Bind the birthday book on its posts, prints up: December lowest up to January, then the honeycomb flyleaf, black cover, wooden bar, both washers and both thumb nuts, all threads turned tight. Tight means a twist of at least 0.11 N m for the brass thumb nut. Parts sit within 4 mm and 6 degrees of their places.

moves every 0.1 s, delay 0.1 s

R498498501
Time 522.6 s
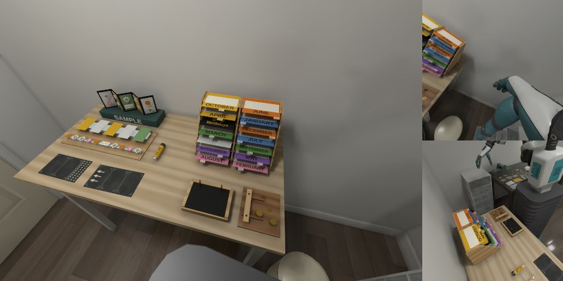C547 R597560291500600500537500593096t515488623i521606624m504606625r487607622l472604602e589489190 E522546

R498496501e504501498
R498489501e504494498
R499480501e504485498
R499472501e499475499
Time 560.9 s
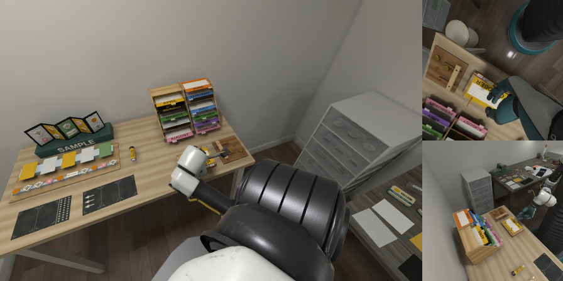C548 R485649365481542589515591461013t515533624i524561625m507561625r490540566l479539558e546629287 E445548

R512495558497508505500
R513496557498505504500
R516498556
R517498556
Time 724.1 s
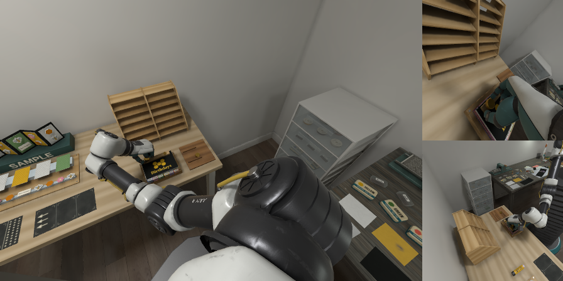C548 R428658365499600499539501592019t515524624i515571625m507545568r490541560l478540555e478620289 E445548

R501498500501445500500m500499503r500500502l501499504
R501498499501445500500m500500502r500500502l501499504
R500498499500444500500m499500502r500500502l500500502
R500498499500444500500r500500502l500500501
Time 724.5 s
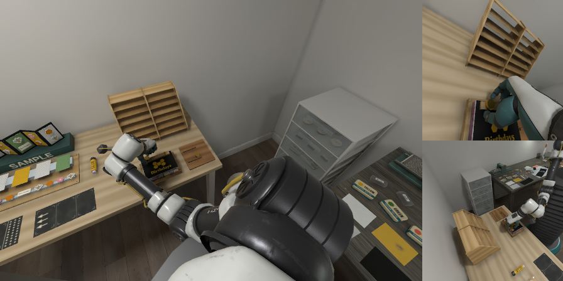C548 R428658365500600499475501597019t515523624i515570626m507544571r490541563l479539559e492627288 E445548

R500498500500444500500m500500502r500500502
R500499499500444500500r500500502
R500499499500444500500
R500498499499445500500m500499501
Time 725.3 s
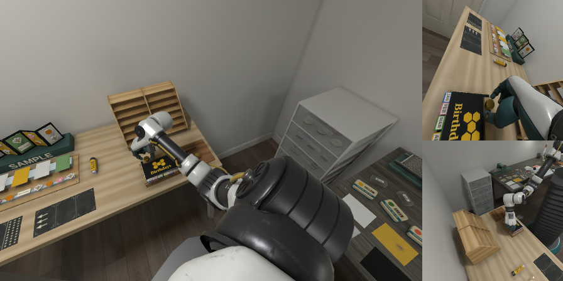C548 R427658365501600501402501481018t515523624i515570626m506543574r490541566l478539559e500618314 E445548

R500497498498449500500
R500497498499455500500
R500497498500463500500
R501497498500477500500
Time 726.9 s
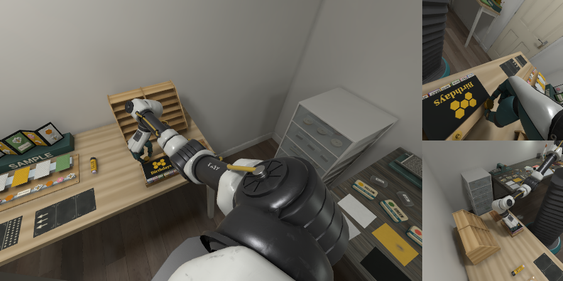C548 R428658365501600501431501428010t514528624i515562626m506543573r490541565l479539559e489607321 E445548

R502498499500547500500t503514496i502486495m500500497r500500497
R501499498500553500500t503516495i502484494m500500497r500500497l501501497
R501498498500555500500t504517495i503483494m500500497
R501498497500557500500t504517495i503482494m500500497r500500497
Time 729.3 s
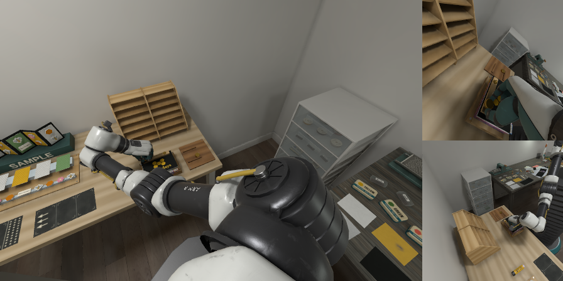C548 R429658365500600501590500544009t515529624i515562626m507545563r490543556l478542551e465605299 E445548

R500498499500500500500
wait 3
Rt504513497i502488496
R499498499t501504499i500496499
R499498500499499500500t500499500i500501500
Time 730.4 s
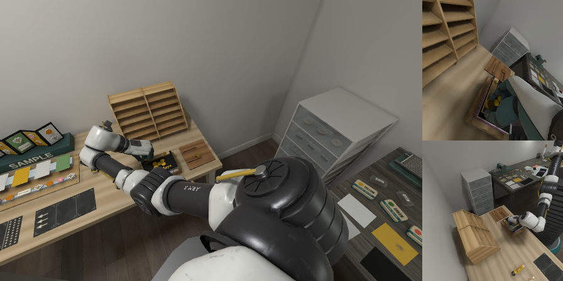C548 R428658365500600500589500545016t515524624i515567626m507545564r490543556l478542551e465605299 E445548

Rt500498500i500505500m500499507r500499505l500499504
Rt500501500m499500506r500500503l501499506
R500496499i500499500m499500504r500500502
R500493499i500499500r500500502l501499504
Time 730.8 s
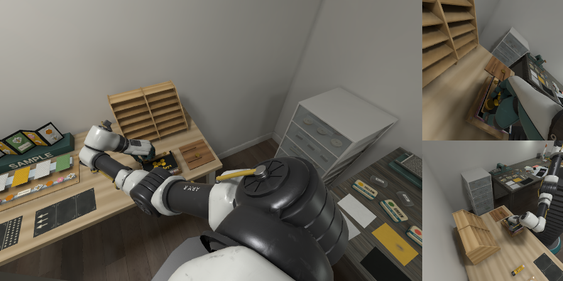C548 R428658365500600500589500545023t515520624i515574626m506543572r490541562l479540557e465605299 E445548

R500488499m500501502r500500502l500500502
R501486498r500500502
Rr500500502
R501495498
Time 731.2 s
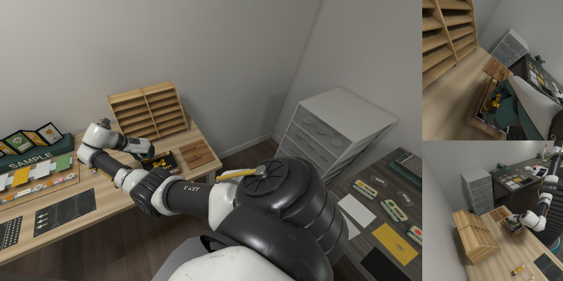C548 R428654365500600500589500545023t515520624i515574625m506544574r490541564l479539559e465605299 E445548

hold
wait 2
Rt500496501i501505501m500500505
Rt500486502i501516502m499504523
Rt500475501i504522501m498528544
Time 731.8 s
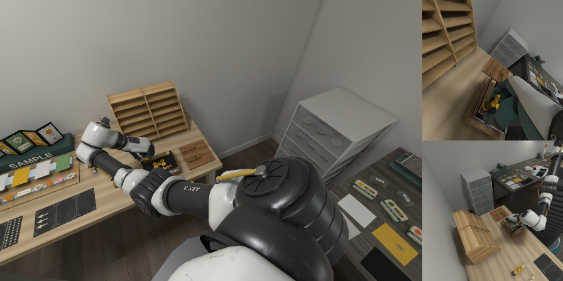C548 R429654365500600500589500545031t515515625i516580627m506543582r490541565l479539559e465605299 E445548

Rt500473498i505525498m500549543
Rt500481497i507517497m501549527
Rm502535507
Rm501520500
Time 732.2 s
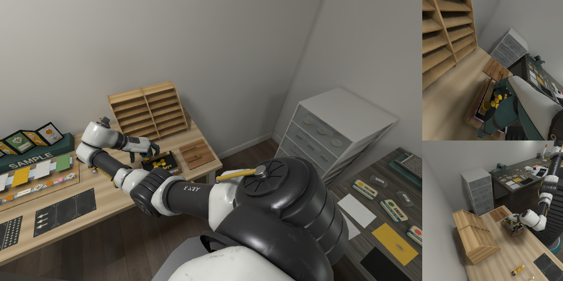C548 R429654365500600500589500545096t515489623i523605624m506596626r490541565l479539559e465605299 E445548

hold
hold
R500499499500489500500t500515502i500490501m500489500
R500500499500478501500t500517502i500487501
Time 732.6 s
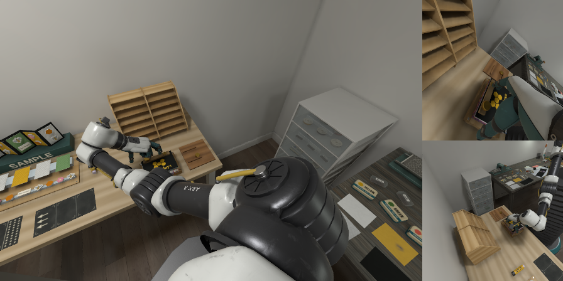C548 R429654365500600500585500553089t515495624i523599626m506600625r490541565l479539559e466606298 E445548

R501501498500471500500t500515501i500488500m500488500
R501500498501470500500t500511500i500491500m500488500
R500501498501470500500t500511500i500489500m500488500
R500501499500470500500t500513500i500489500m500488500
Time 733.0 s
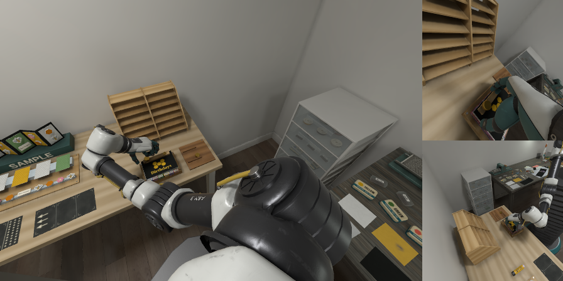C548 R428655365500600500561500579062t515509625i523586626m506586625r490541565l479539559e473615292 E445548

R500501499500470500500t500511500i500490500m500488500
R500501499500470500500t500509500i500489500m500488500
R500501498500470500500t500501500i500495500m500495500
R501500499501471500500t500504499i500496499m500498499
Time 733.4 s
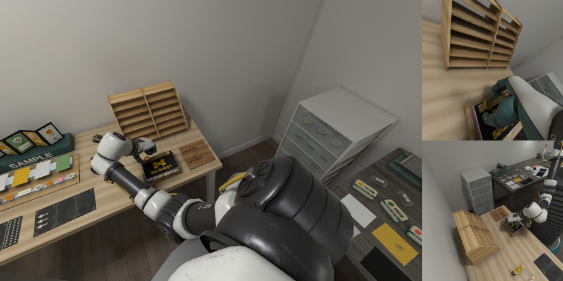C548 R428656365500600499525501597038t515521625i523574626m506573625r490541565l479539559e481622287 E445548

R501500499501471501500t500503500i500495500m500496500
R501501499500470501500t500504500m500495500
R500501499500470500500t500501500i500499500m500499500
R500501498500470500500t500508498i500496499m500497499l500500499
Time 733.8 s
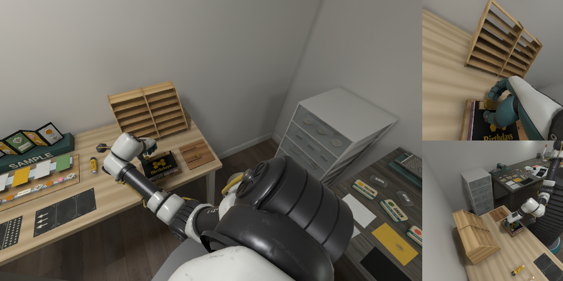C548 R428657365500600499484501599031t515524625i523569626m506570625r490541565l479539559e489626286 E445548

R500501498500470500500t500501500i500499500m500499500l500499500
R500500499500470500500
R501500500500470500500l500500501
R501500499500471500500t500499500
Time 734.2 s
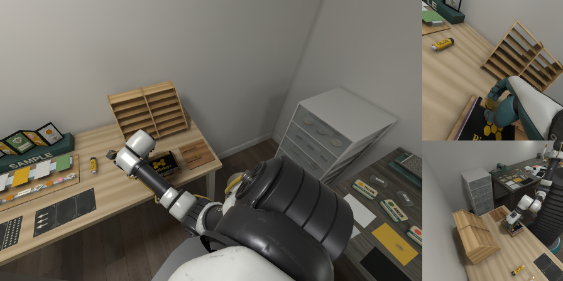C548 R428657365500600499446501584028t515525624i523568626m506569625r490541565l478539559e496628290 E445548

R501500499500471500500
R500499499500470501500
R500498499500470501500r500499501
R500498499500470500500
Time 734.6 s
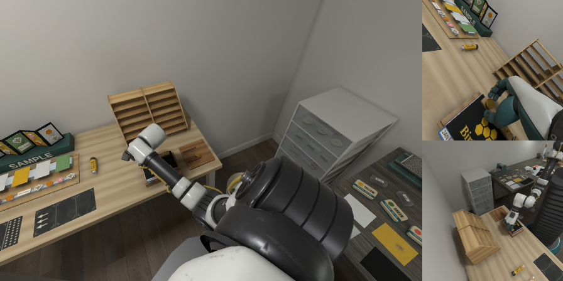C548 R428658365500600500417500556029t515525624i523568626m506569625r490541566l478539560e503628297 E445548

R500497499500470500500
R500498499500472500500
R500498499500482501500
hold
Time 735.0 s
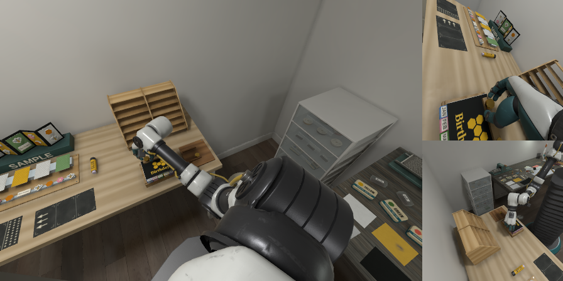C548 R428658365500600500403500524028t515525624i523568626m506569625r490540566l478539560e506625305 E445548

hold
hold
Rt500504500i500494500m500495500
R500499499500501499500
R500499499500503499500t500504500i500494500m500495500
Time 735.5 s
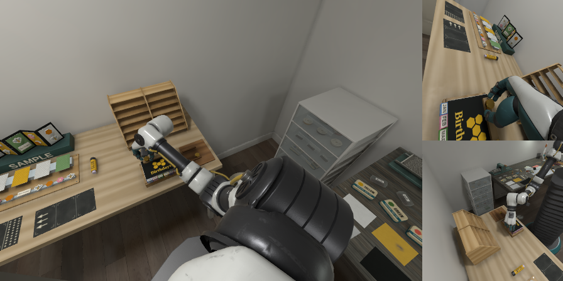C548 R428658365500600500403500523022t515528624i524565626m506565625r490540566l478539560e506625305 E445548

R500498499500505500500t500504500i500499499m500495500
R501498498500510500500t500499500m500495500
R501499498500516500500t500503499i500496499m500498499
R500499498500525500500t501512496i499491498m500495497r500500498l501500498
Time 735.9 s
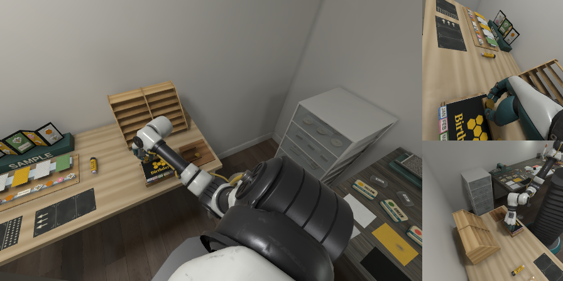C548 R428658365500600499407501536020t515528624i524563625m506562626r490540566l478539560e505626302 E445548

R500499498500532500500t502519494i499489497m500493496r500500497
R500498498501536500500m500492497l501500497
R500498498501537500500t503519494i498490497m499491496r500500497
R500498498500538500500t504521493i497490497m499489496r500500497l501500497
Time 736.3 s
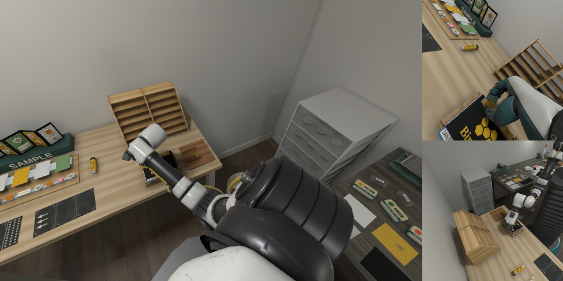C548 R428658365500600499432500573016t514530624i525561625m506562625r490540563l479539557e500628293 E445548

R500498498500537499500t504523492i497488496m499488495r500500497
R499498498500534499500t506523492m500489495r500500497l500500498
R500498498501530499500r500500497l500500498
R500498498500525500500t508523492l500500498
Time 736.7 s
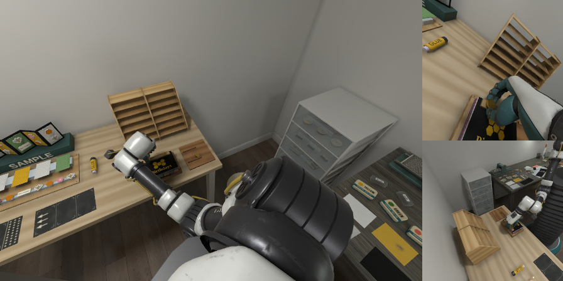C548 R428658365500600500476500597015t512531624i524560625m506562625r491540559l479539554e491627286 E445548

R501497499500520500500
R501497499500512500500r499501498l500501498
hold
R501498498t510523491m499488494
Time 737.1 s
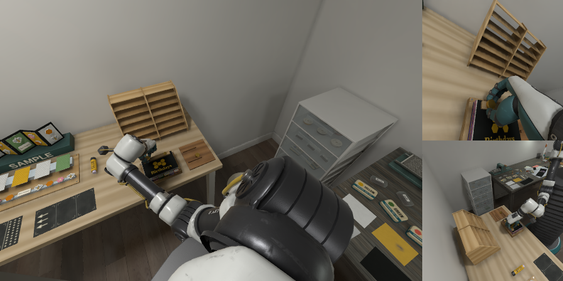C548 R428658365499600500490500600015t511531624i524560625m506563625r490540557l479540552e488626286 E445548

Rr500502499l500501499
hold
R501498499500503499500
R501498499500507499500
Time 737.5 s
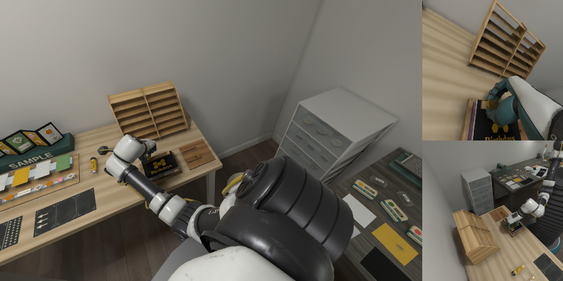C548 R428658365499600500491500600014t512532623i524560625m505562624r490542556l478541551e488626286 E445548

R501498499499511500500t510523492m500488495r500501499l500501500
R501498499499513500500
R501498499500513500500
R501498498500513499500
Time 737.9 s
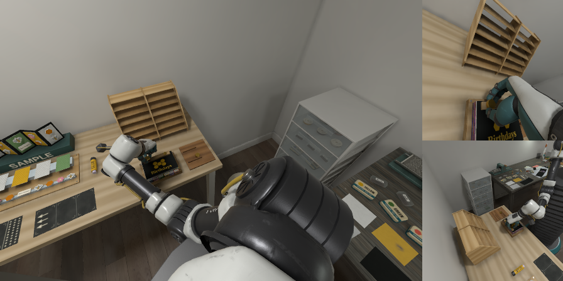C548 R428658365499600499506501600015t513531624i524560625m505562625r490543556l478542551e485625286 E445548

R501498498500510500500
R501498499500506500500
hold
Rt511524491
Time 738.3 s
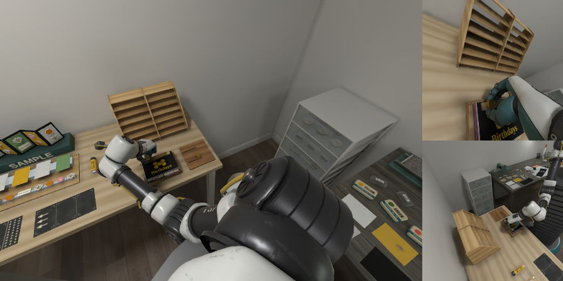C548 R428658365499600500515500599015t513531624i524560625m505563625r490543556l478542551e483624286 E445548

hold
R500498499500500500500
Rt505524491i497488496m500485494
Rt498520493
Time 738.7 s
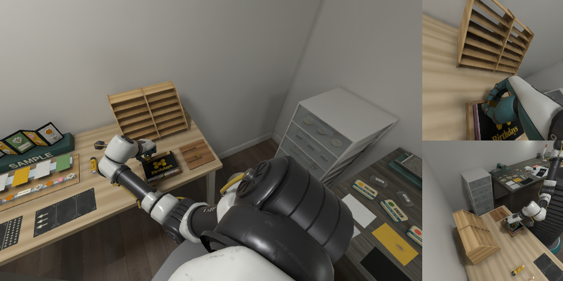C548 R428658365499600500515500599004t526539622i523556624m505561624r490543556l478542551e483623286 E445548

R502499497t492516494m501488496
Ri499491497m501489496
hold
Rt494509496
Rt493502499i499497499m500494497r500499502l500499501
R502501495499500499500t491487503i500509501m500504500r500498506l501498505
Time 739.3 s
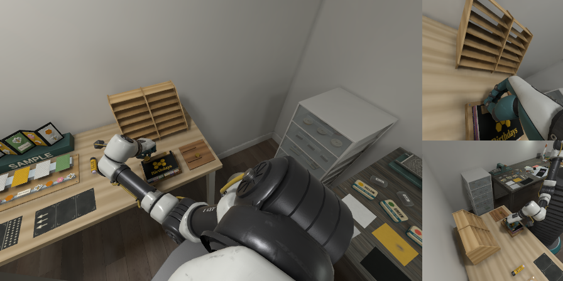C548 R428657365499600501516500599000t528546620i523554624m506559625r490542556l478542551e483623286 E445548

Rt490477504i501516501m500511500r500497507
Rt489475505i501515501m500512501r500499507l500499504
R503501497t487478503m500510501
Rt492492501m500503501r500501503l500500502
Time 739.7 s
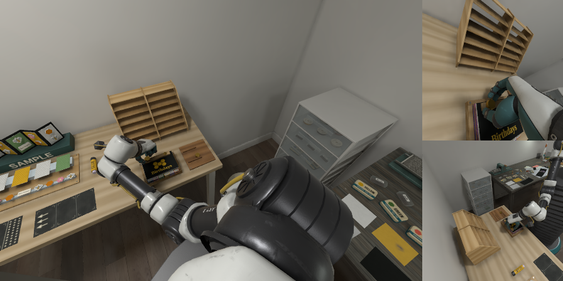C548 R428658365500600500516500599034t517522624i524570625m506571625r490540564l478540556e483623286 E445548

Rt497500500i500501500r500500502
Rt500504500i500499500l500500502
Ri500499500
R500496498t501502500
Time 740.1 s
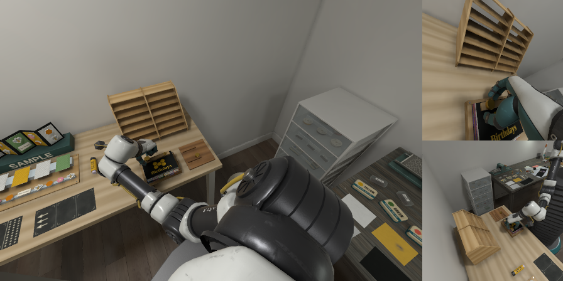C548 R428658365500600500516500599033t514522624i524570625m506571626r490540566l478540558e483623286 E445548

R500486498l501499501
R500478498
R500481499
hold
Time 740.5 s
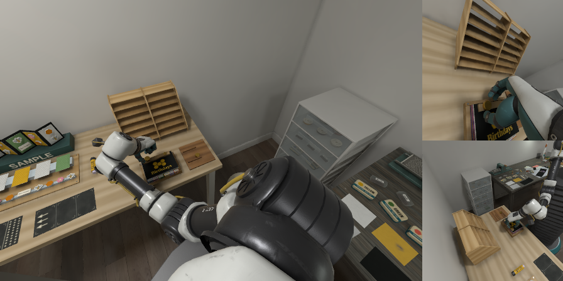C548 R428652365500600500516500599033t515523624i524570625m506571626r490540566l479539559e482623287 E445548

hold
hold
Rt500499500i500502500m500499499
Rt500492501i499511502m499491494
Rt500480502i496523502m499480479
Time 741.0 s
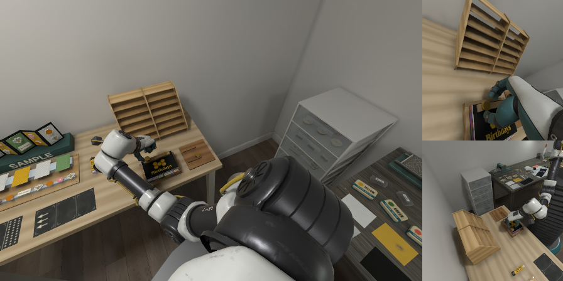C548 R428652365500600500516500599035t515521625i523573626m506568624r490540566l479539559e482623287 E445548

Rt501471500i496530499m499475461
Rt500473497i494524496m500483459
Rt500484497m501493475
Ri496504498m501499490
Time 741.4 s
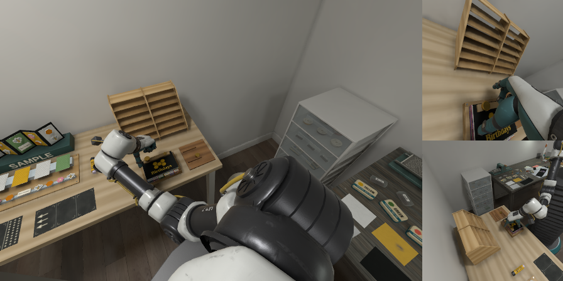C548 R428652365500600500516500599068t515490624i517604625m506543579r490540566l479539559e482623287 E445548

Rm501500495
hold
hold
Rm500500499
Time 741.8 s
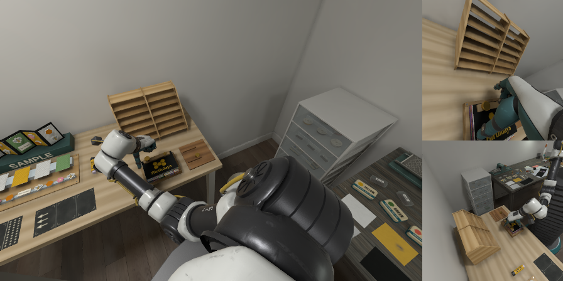C548 R428652365500600500515500599069t515488623i515602625m506543574r490540566l479539559e482623287 E445548

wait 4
R501498499500499500500t501502500i500499500
R506498500500492500500t501516501i500489500
R512498502500485500500t500516501
R517499504500481500500t500514500i500492499
R517498504500480500500t500513500i500491499
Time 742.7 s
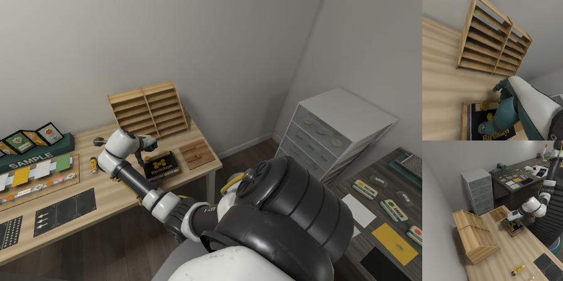C548 R431652366500600499503501600049t515503624i515591626m506543574r490540566l479539559e488626287 E445548

R516498504500480500500t500514500i500487500
R516498503500480500500t500514500i500487500
R516499503500480500500t500510500i500488500
R517498503500480500500t500503500i500495500r500500499
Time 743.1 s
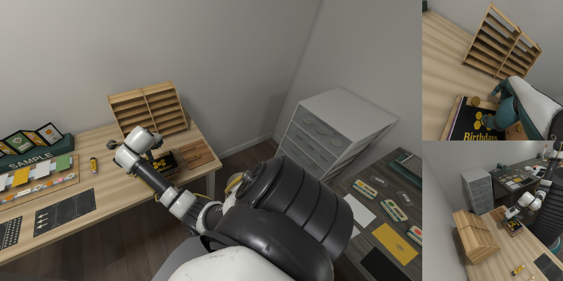C548 R437652368500600499475501597027t515519624i515577625m506543574r490540566l479539559e499629291 E445548

R516498504500481501500i500497500r499500500
R516498504501481501500
R516499504500481500500t501509498i501490498m500500499r500500499l500500499
R516498504500481500500t500503500i500498500m499500500r501500500l500500501
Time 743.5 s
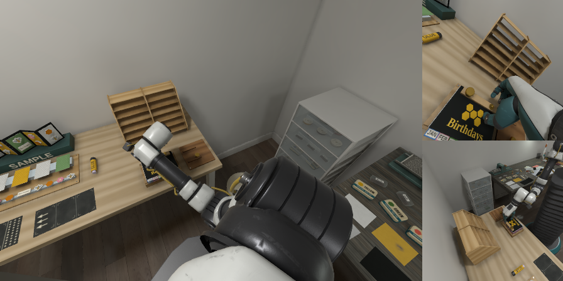C548 R444652369500600500450500587023t515520624i515572625m506543574r490540566l479539559e512630297 E445548

R516498504500482500500t500508499i500492499m500500499r500500499l500500499
R516498503500482500500t499497501i499503501m500500501r500500501l500500501
R516498503500482500500t499498501
R516498504500483500500
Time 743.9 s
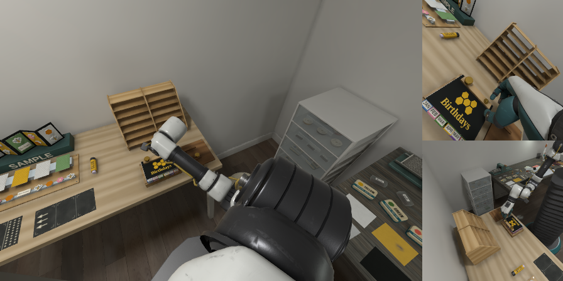C548 R451652371501600500428500569017t515524624i515569625m506543574r490540566l478539560e526626305 E445548

R516499504500483500500i500502500
R516499504500483501500
R517499504500482501500
R517499504500482500500
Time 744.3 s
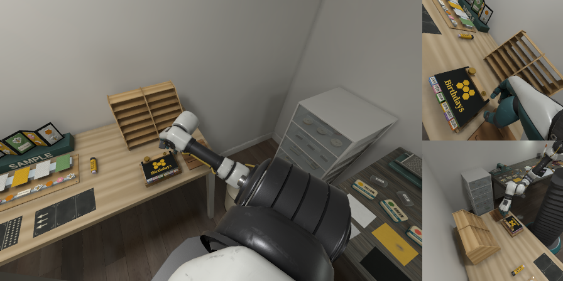C548 R456652373500600500415500553019t515523625i515571625m506543574r490540567l478539560e540619313 E445548

R516500504500481500500
R516502504499480500500
R516503504499480500500
R517504504500480500500
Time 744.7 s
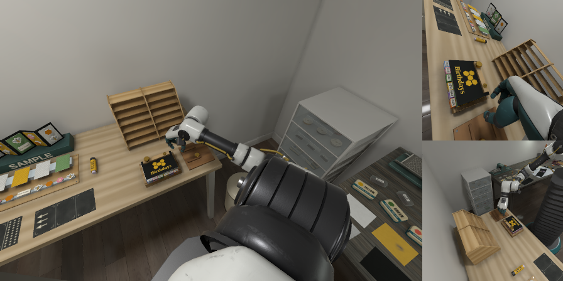C548 R464654375500600500403500526019t515523625i515571625m506543574r490540567l478539560e549609321 E445548

R516504504500480500500
R516504504500480500500
R515505504500480500500
R516506504500480500500
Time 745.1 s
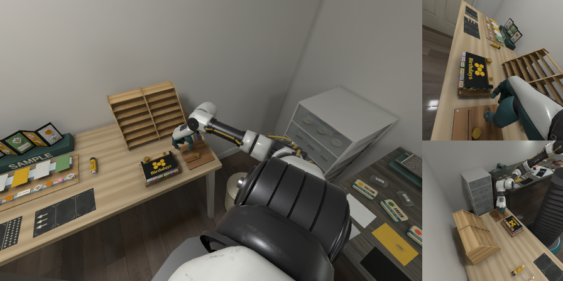C548 R470656377500600500400500502019t515523625i515571625m506543574r490540567l478539560e552603325 E445548

R515507504500481500500
R515507504500482500500
R515509504500482500500
R515513503500482500500
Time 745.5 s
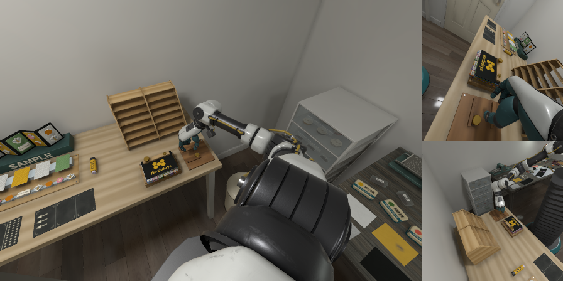C548 R476659379500600500403500476019t515523625i515571625m506543574r490540567l478539560e550601328 E445548

R514520503500483500500
R512525503500485500500
R507519501500490499500
hold
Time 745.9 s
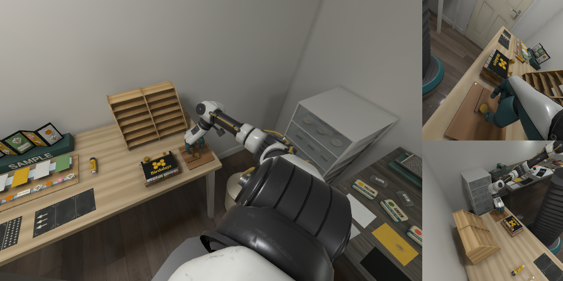C548 R481667381500600500410499456019t515523625i515571625m506543574r490540567l478539560e542605328 E445548

hold
hold
hold
R501504499
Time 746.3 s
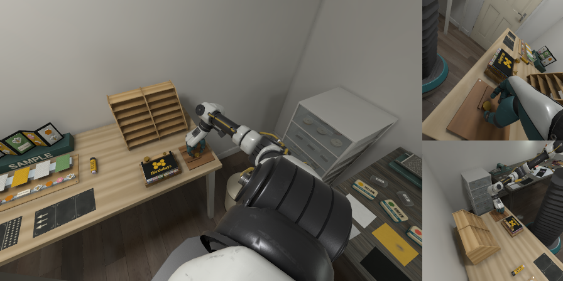C548 R481668381500600500411500454019t515523625i515571625m506543574r490540567l478539560e542605328 E445548

R501508499
R501509498500500501500
R500506499
hold
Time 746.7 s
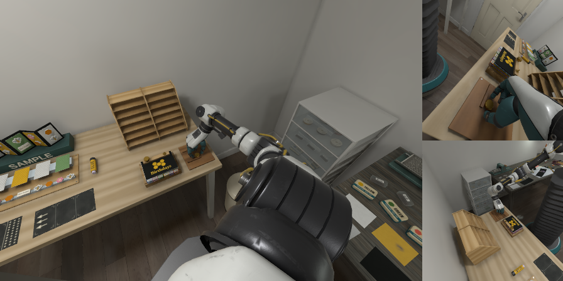C548 R482672380500600500411500454019t515523625i515571625m506543574r490540567l478539560e541606327 E445548

hold
hold
hold
Rt500506500i500496500
hold
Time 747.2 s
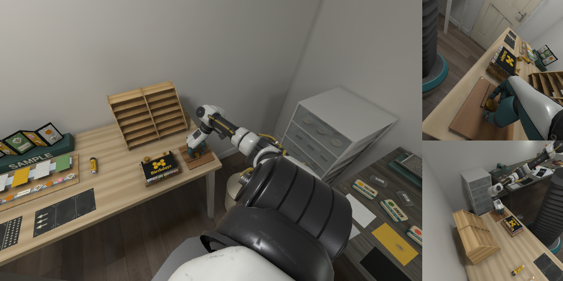C548 R482672381500600500411500454018t515524625i515570625m506543574r490540567l478539560e540607328 E445548

R500500498500500500500t500506499i500496500
Rt500507499i500496500
Rt500507499i500496500
Rt500501500i500496500
